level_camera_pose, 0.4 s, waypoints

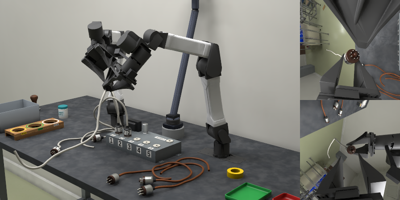R -165 354 1724, 11 39 -91, 74 -65 -18, 47. L -160 380 1655, -66 75 -7, 69 63 35, 33. Camera 692, 0 25 97, 100 2 0
R459588681511539409574435482047 L460595664434575493569563535033

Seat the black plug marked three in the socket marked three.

L460595664434575493569563535022
